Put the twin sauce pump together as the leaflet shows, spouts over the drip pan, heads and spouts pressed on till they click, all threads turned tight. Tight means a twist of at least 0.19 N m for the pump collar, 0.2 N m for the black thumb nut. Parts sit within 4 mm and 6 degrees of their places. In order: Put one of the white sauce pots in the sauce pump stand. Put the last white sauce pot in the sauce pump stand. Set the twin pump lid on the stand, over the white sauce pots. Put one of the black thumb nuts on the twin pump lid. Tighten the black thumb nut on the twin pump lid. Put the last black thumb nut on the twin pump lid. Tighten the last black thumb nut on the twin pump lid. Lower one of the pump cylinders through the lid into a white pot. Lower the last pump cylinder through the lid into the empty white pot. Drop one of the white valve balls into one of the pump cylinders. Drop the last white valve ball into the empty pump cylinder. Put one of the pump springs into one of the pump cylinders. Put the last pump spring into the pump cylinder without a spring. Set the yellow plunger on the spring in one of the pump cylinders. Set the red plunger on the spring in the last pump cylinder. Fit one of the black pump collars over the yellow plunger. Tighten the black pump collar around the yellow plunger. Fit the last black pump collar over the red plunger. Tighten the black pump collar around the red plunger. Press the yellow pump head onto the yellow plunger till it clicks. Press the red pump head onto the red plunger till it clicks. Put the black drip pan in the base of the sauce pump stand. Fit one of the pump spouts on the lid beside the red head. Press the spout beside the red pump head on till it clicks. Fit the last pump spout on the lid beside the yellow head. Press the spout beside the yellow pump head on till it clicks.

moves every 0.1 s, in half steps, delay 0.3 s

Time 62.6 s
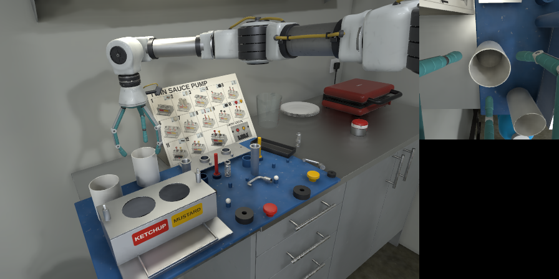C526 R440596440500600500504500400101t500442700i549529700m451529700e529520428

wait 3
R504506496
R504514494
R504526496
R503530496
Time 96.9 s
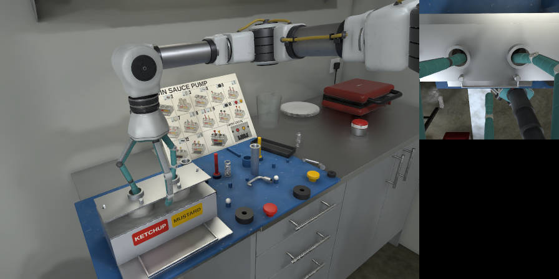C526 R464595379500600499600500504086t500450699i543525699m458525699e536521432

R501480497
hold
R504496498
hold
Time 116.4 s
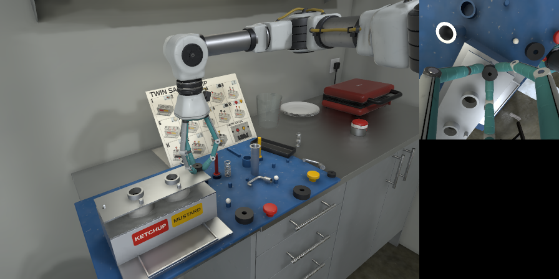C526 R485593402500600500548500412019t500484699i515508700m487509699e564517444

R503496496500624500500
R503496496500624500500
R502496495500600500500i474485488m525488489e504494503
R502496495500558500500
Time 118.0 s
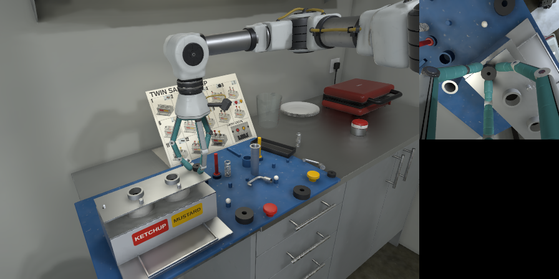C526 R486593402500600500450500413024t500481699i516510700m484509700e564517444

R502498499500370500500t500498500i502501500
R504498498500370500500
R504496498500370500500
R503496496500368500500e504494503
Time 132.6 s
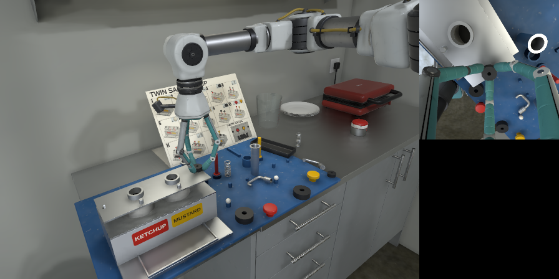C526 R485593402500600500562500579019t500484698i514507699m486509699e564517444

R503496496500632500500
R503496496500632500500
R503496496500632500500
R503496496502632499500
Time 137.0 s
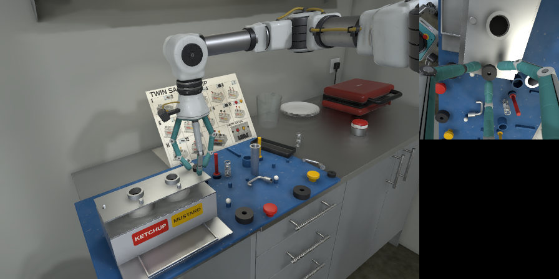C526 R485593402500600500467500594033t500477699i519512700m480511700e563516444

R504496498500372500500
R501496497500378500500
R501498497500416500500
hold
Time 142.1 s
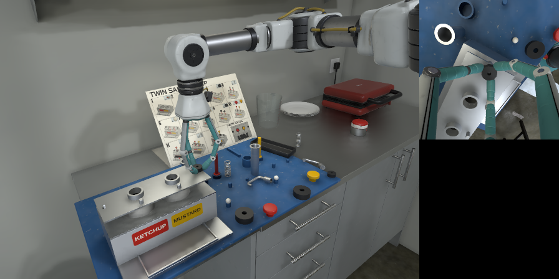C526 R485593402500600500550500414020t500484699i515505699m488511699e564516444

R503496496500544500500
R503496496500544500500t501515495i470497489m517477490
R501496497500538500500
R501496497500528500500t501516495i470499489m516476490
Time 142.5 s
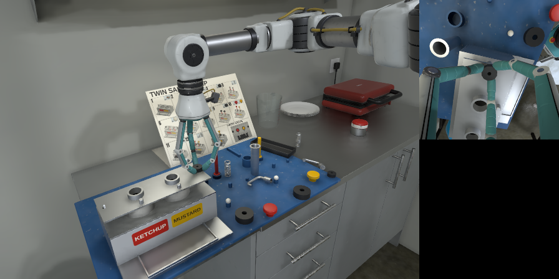C526 R485593402500600500525500403019t500484699i516504699m489511699e564516444

R501496497500520500500t501515495i469500489m516475490
R501496497500518500500t501515495
R501496497500516500500t501515495i469501489m515474489
R501496497500516500500t501515495i468502489m515473489
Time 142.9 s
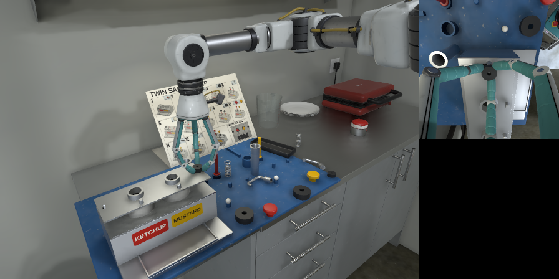C526 R486593402500600500504500400019t500484699i515504698m489511699e564517444

R501496497500516500500t501515495
R501496497500516500500t501515495m515472489
R501498497500498500500t502515495
Rt502515495m514472489
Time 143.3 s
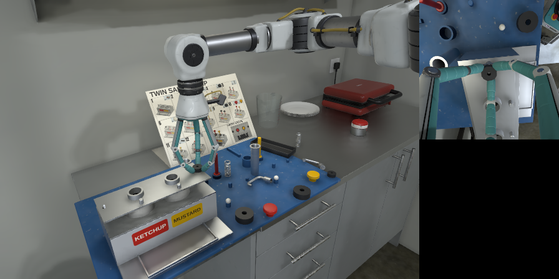C526 R486593402500600499494499400019t500484699i515504698m488511699e564517444

Rt502515495
Rt502516495
Rt502516495
R501496497t501512497i480495493m515485493
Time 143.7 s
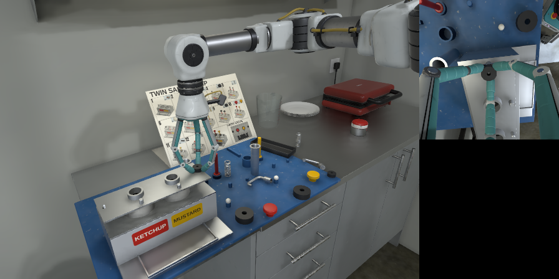C526 R486594402500600499494499400019t500484699i515505698m487510699e564517444

Rt500504499i492500498m504493498
Rt500499500i500501500m499500500
Rt500499500i500502500m498500500
Rt500498500i500502500m498500500
Rt500498500i501502500m498500500
Rt500495500i504505500m494502500
Rt500494500i506508500m493502500
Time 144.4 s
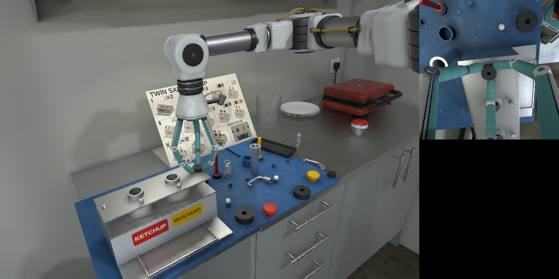C526 R486593402500600499494499400024t500481699i518505699m486512699e564517444

Rt500495500i504506500m494501500
hold
R504494498
R505478497
R512460501500496500500
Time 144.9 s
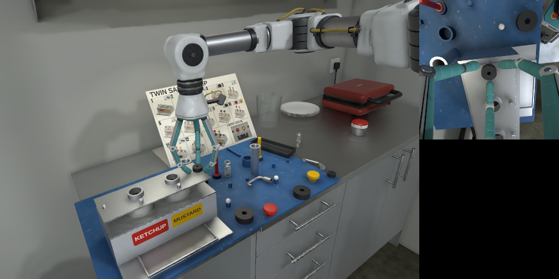C526 R485593402500600499494499400038t500475699i523512699m479514699e564517444

R538452508500482500500
R567458518500466500500
R597484528500450500500
R612510531500436500500m499500500
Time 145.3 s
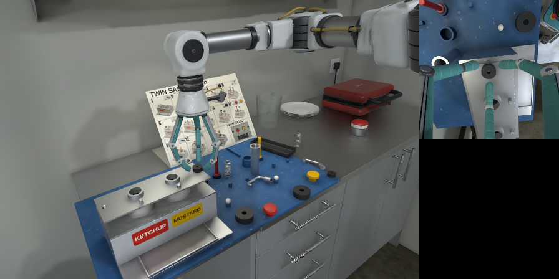C526 R486590402500600499494499400039t500474699i523513699m478514699e565516444

R620528534500428500500
R619534532500426500500
R619536532500426500500e633462489
R619536532500426500500e626464480
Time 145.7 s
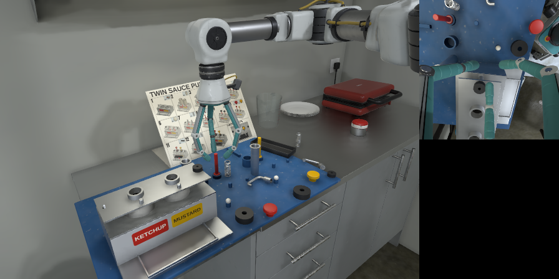C526 R501587407500600500523500403039t500474699i523513699m478514699e581511447

R617534533500424500500e624462472
R617536533500424500500e618458464
R617536533500424500500e619458456
R617536533500424500500e614460450
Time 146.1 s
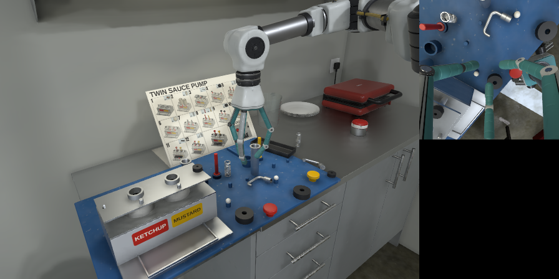C526 R523594413500600500565500424039t500474699i523513699m477514699e604504445

R617534533500424500500e607464445
R617534533500424500500e598466440
R617536533500424500500e594468438
R617536533500424500500e582472437
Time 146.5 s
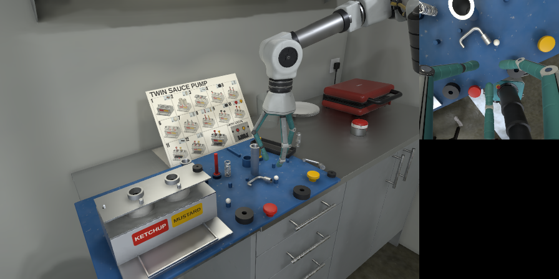C526 R544601420500600500593500463039t500474699i523513699m477514699e626497438

R617536533500424500500e573476437
R614536532500426500500e562476440
R605536532500430500500e532458457
R595532529502438499500e499440476
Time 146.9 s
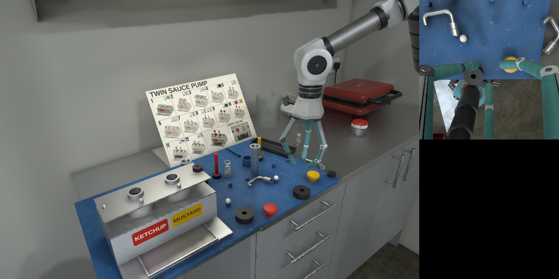C526 R566608426500600499600500510039t500474699i523513699m477514699e644490426

R571530521502456499500e477444498
R545526513502476499500e471462510
R521516507e478484513
Re488498508
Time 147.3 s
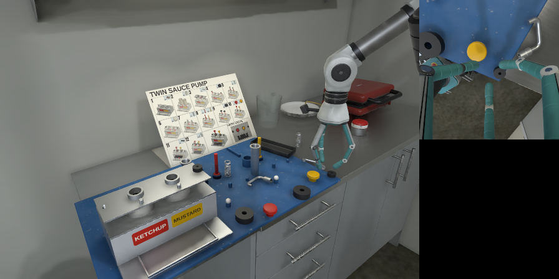C526 R586615432500600499586501551039t500474699i523513699m477514699e651482417

hold
R498498496500500500500
hold
hold
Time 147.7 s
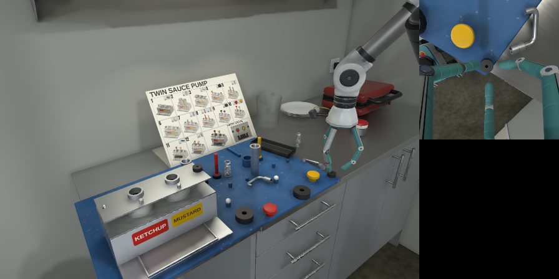C526 R592619435500600500580500560039t500474699i523513699m477514699e647477417

R495504494e487502513
R492512493e473500522
R492522493e461500533
R493528495e463508534
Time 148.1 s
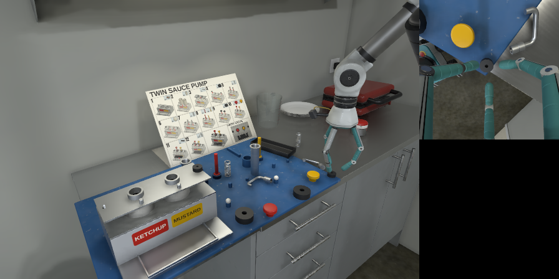C526 R593619435500600500580500560039t500474699i523513699m477514699e647477417

R496524496
R496518497
R498508496
hold
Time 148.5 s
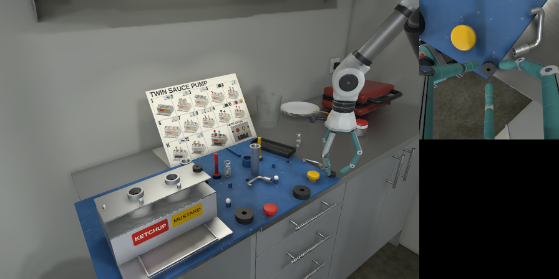C526 R592622434500600499580500560039t500474699i523513699m477514699e642476422

hold
hold
hold
R496500497
R496500496
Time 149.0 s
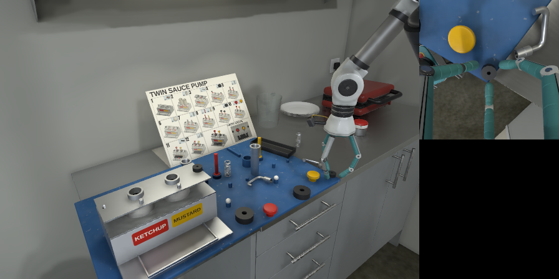C526 R591625434500600500580500560039t500474699i523513699m477514699e640477424

hold
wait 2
Rt500502500i498500500m502499500
Rt500504500i497499500m503498500
Rt500504500i497498500m503498500
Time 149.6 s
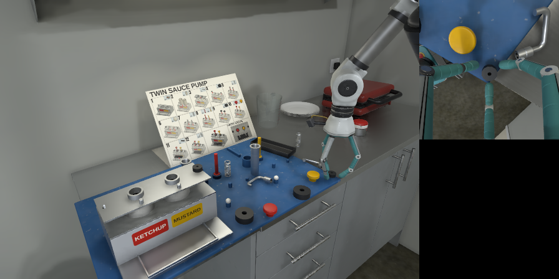C526 R591625434500600500580500560039t500474699i523513699m477514699e640477424

Rt500504500i497498500m503498500
Rt500504500i497498500m503498500
Rt500504500i497498500m503498500
Rt500504500i497498500m503498500
Rt500504500i497498500m503498500
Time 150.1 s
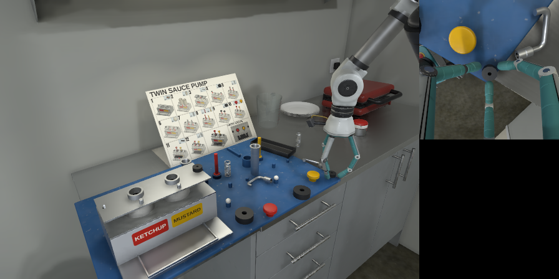C526 R591625434500600500580500560031t500479699i519511699m480512699e640477424

Rt500499500i497498500m503498500
Rt500502499i498499499
Rt500508497i492495497m508495497
Rt500513496i486492495m514492495
R496494497t500514496i483490494m517491494
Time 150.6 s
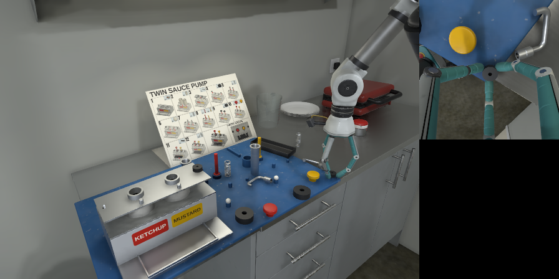C526 R591625434500600500580500560023t500483700i516509699m484509699e640477424

R496476497t500512496m516491494
R493452495500498500500
R475428486500490500500
R447416475500482500500e503466479
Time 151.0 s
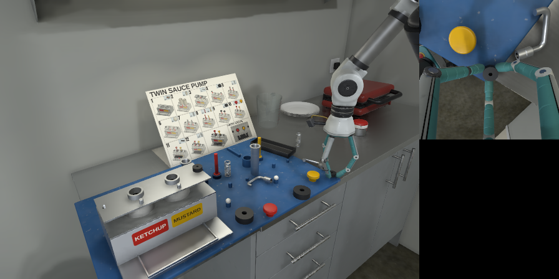C526 R591625434500600500580500560020t500485698i515509699m485508699e640477424

R414426462500468500500e479482504
R389444452500458500500e455502531
R377462445500452500500e436520554
R372470445500448500500m517492494e428532563
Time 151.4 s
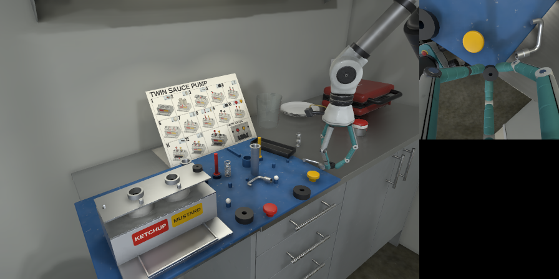C526 R587614432500600500576500564020t500485698i515509699m485508699e641471419

R371474443500446500500e419544565
R371474443500444500500e411552564
R370474442500446500500e407562564
R371472443500446500500e402570560
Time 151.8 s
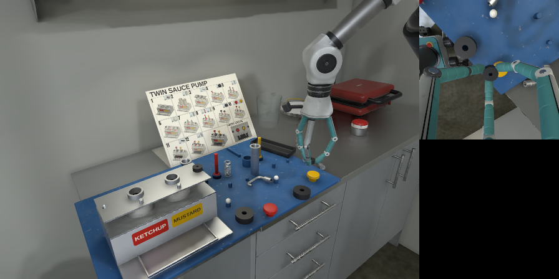C526 R566605423500600500555500584020t500486698i515509699m485508699e631472427

R371472443499446503500e396580552
R373472443499444503500
R373472443501444502500t500510497i483489493
R373474443500446500500
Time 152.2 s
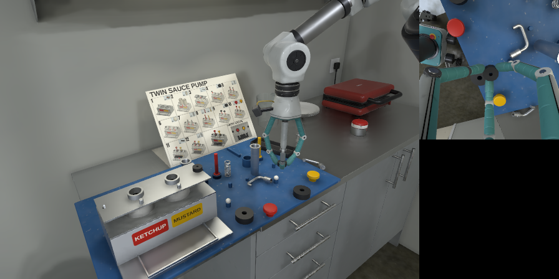C526 R542601414501600500523500597020t500486698i516509699m486509699e614483439

R372474441500446500500
R373472443501446502500
R375472442501446502500
R375472442501446502500
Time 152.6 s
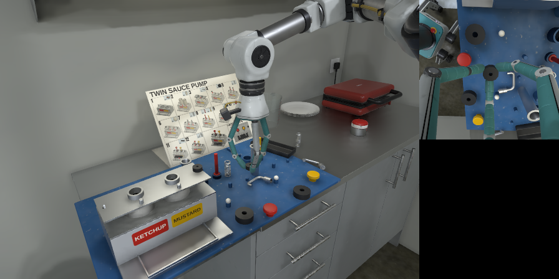C526 R518596404500600500487500599020t500485698i516509699m486509699e593500446

R375472442501446502500
R376472443501444502500e370558451
R378472443501444502500
R376470443501446502500
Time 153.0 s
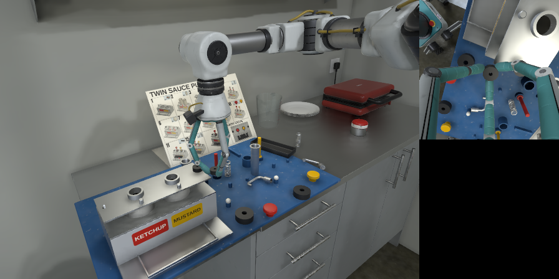C526 R495592394500600499454501589020t500485698i516509699m486509699e567521444

R376470443501446502500
R376472443502446504500
R378474443502446504500
R378478444502448504500i482490493
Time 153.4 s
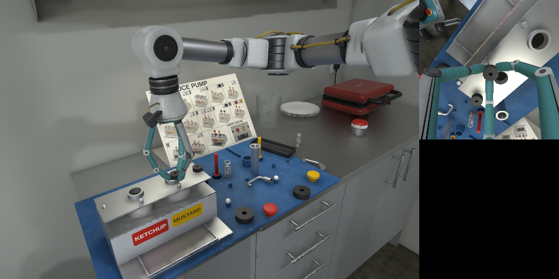C526 R471587384501600499426501568020t500485698i516509699m486509699e542530434

R387496449501454502500
R404518456501464502500
R439536472502476504500
R471540486
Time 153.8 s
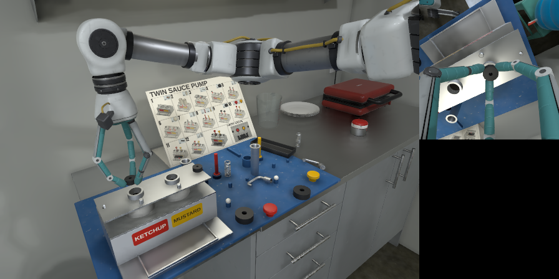C526 R448583374501600499408501539020t500485698i516509699m486509699e521531419

R494528496
hold
hold
R504498498
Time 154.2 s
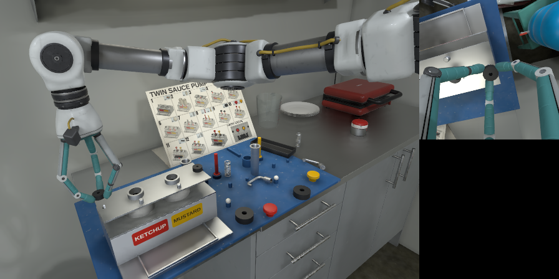C526 R434588368501600500402501522020t500485698i516509699m486509699e512531408

hold
hold
hold
R505498497
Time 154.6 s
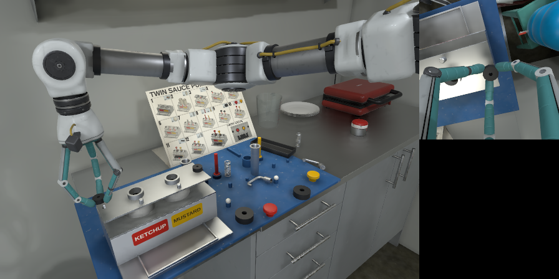C526 R433590369500600500402500522020t500485698i516509699m486509699e512531408

R507496496
hold
hold
R504498498
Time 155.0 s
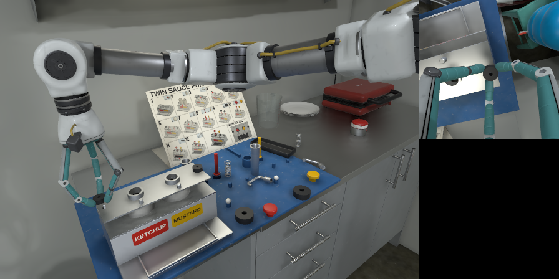C526 R434590369500600500402500522020t500485698i516509699m486509699e513531409

Rt501510497i481491492m517492493
hold
R504498498
R504502500t501510497i482491493
R506504499
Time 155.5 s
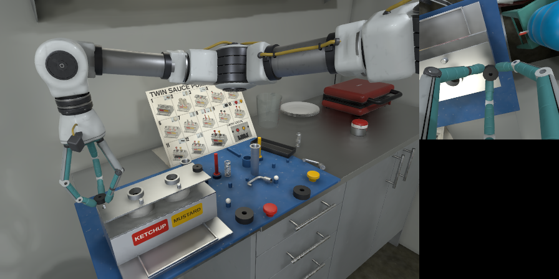C526 R434590369500600500402500522020t500485698i515509699m486509699e513531409

R506506499
R504506498
R504508498
R503508496
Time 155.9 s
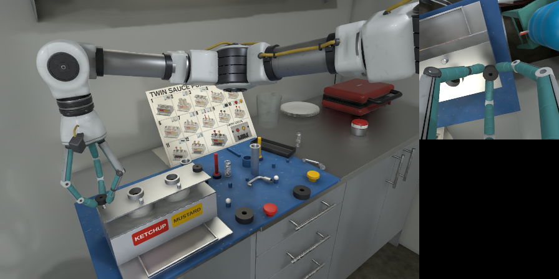C526 R435590369500600500402500522020t500485698i515509699m486509699e513532409

R503508496
R503506496
Rt501508498i484491494m515494494
Rt501509498i483490494m516493494
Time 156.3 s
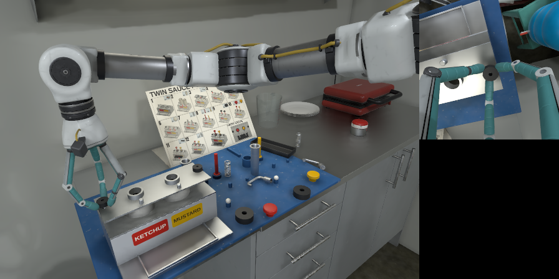C526 R435593369500600500402500522020t500485699i515509699m486509699e514533409

Rt501510497i482490493m517492493
Rt501510497m517492494
Rt501510497i482490493
R503502496500516500500t501514495i478487491m523490491
R502502495500556500500t501516495i476486490m524489490
R502502495499594498500t501516495
R499502494499616498500t501515495
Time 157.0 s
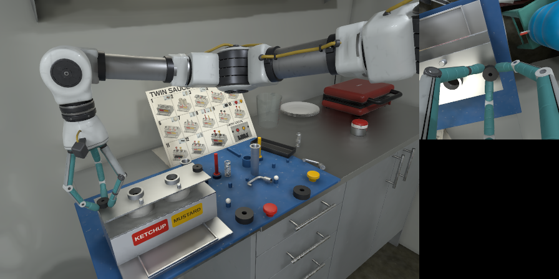C526 R435593369500600500402500522020t500485699i515509698m486508698e514533409

R499502494500622500500
R499502494500624500500
R499502494500624500500e500520491
R497502495500624500500
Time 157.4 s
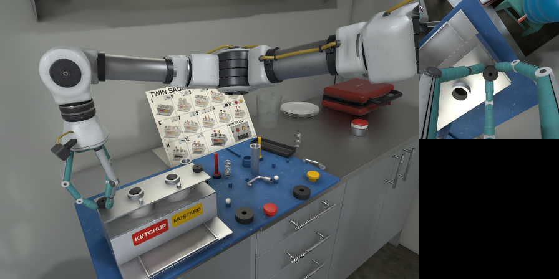C526 R435593369500600500424500565019t500485699i515508698m486509698e513534409

R497502495500624500500
R498502496502624499500
R496502497502624499500
R497502499500624500500
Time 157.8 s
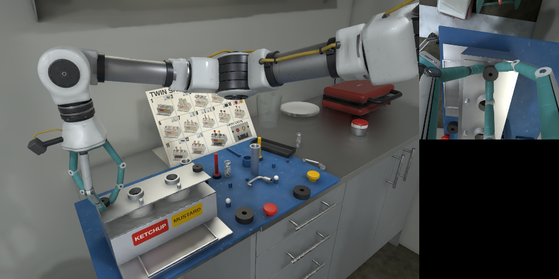C526 R435593368500600499491501600019t500486698i515509698m486509698e513536407

R497502499501624502500
R498502501501624502500e500522491
R498502501500624500500e499512494
R498502501500624500500
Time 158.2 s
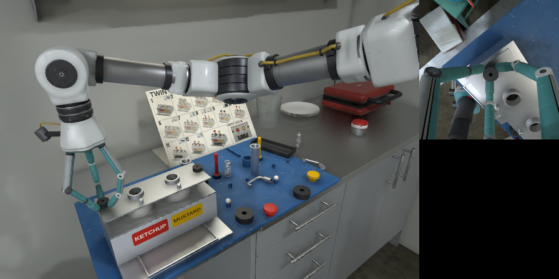C526 R434593368500600500564500577019t500486698i515509698m486509698e513538406

R501502502500624500500
R501502502500624500500
R501502502500624500500t501514495i475487489m523487490e500494504
R503502501502624499500
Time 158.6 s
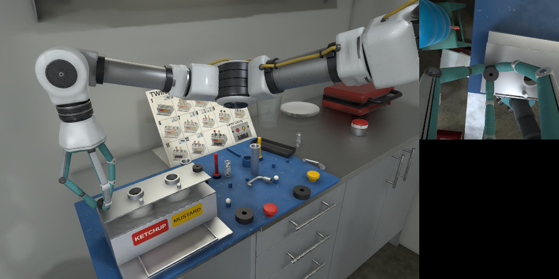C526 R434593369500600500599500510019t500486698i516509698m486510698e513540405

R503502501502624499500
R504502500500624500500e501502502
R504502500500624500500e503498505
R505502502500624500500t501514495i474488489m521487491
